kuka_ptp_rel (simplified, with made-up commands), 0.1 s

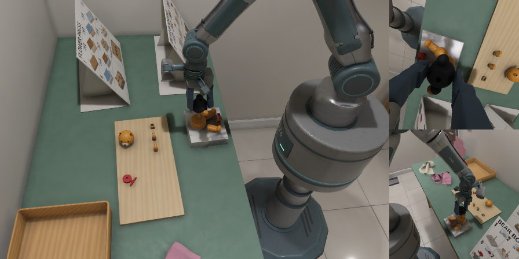R joints 9 30 118 2 32 73, 498 -69 144, 0 2 -100, 99 11 0, 53. Torso joints 249. Base. Camera 585 723 970, -8 -63 -77, -100 6 5

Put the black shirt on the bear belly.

PTP_REL {A1 0.03, A2 0.26, A3 0.05, A4 0.01, A5 -0.32, A6 -0.05}
GRIP(43.1)
